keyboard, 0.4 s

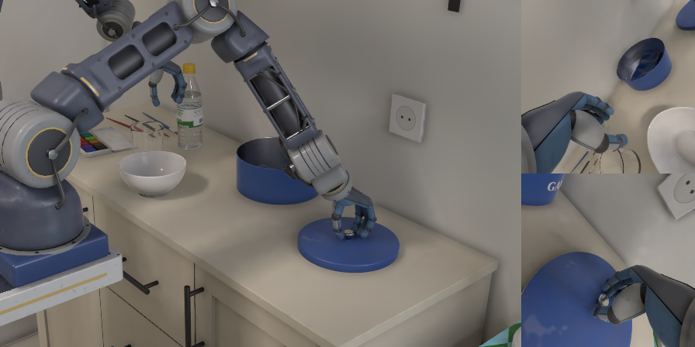R 187 725 1379, 0 100 0, 83 0 56, 27, tips 13 19 104, 18 58 105, 3 58 105, -11 57 102. L -196 564 1685, 0 100 0, -85 0 -52, 38, tips 12 -14 104, 18 -64 105, 3 -64 106, -10 -65 102. Camera 757, 1 40 92, 100 -2 0

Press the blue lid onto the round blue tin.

R> r1 x13 thumb 0 3 0 index 0 -4 0 middle 0 -5 0 ring 0 -7 0
